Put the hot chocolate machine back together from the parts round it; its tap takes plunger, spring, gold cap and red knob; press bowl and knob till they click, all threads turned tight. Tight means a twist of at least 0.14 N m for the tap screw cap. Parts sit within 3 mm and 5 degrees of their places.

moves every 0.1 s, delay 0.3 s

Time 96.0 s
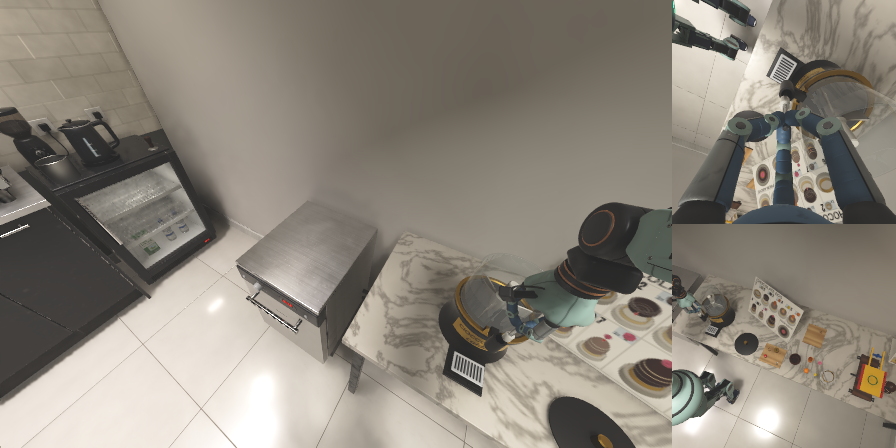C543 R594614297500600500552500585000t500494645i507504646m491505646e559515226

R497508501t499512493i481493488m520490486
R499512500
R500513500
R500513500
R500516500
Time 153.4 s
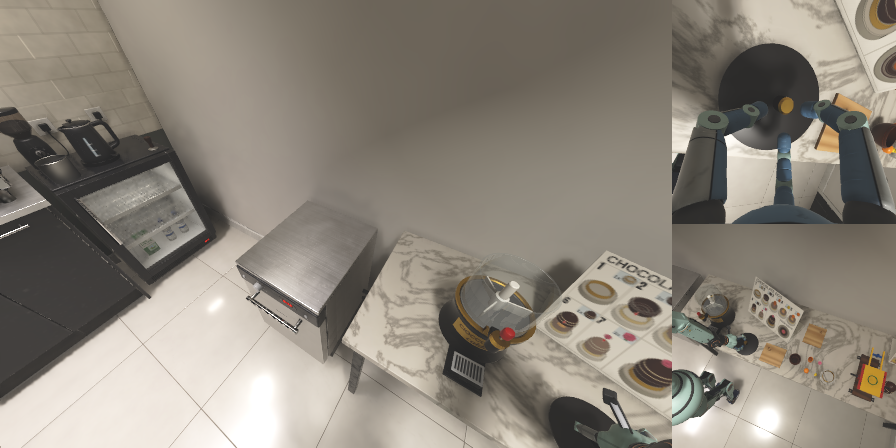C543 R648669256546587520575475438043t500470647i526515647m475515647e595532236

R508515503
R505511502
R502505501
hold
Rt500504501i496497500m505497500
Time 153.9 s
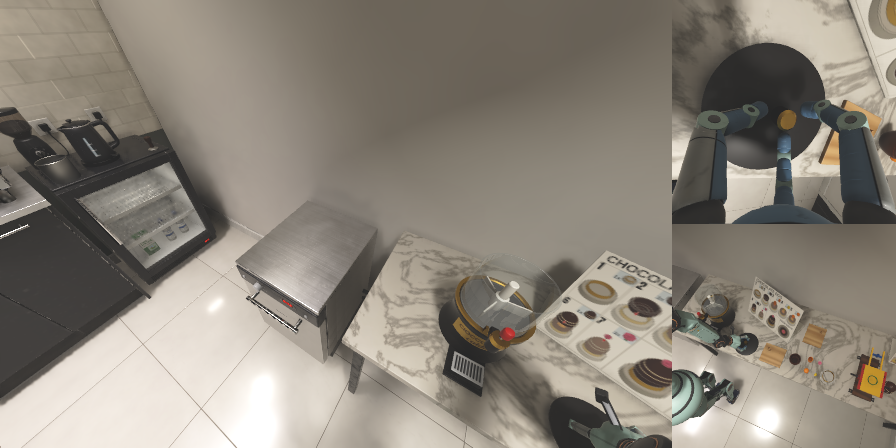C543 R652677258546587520575475439043t500470647i526515647m475515647e601539239

hold
Rt500504500i496497500m505497500
Rt500505500i495498500m505497500
Rt500505500i495498500m505497500
Ri495498500m505497500
Rt500505500i499500500m500499499
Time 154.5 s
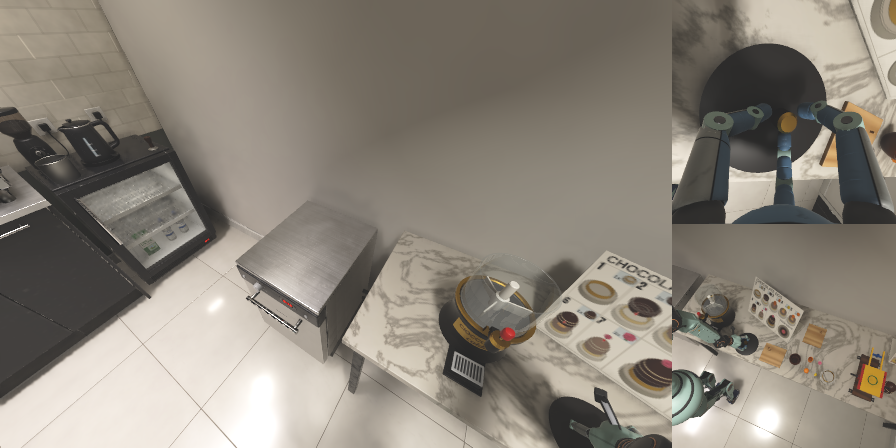C543 R652677258546587520575475438033t500476647i522512647m479512647e602540239

Rt500505500m500500499
Rt500503498i493496497m507496497
Rt500510494i482490491m518489491
Rt500515491i476486486m524486486
Ri477488487m523488487
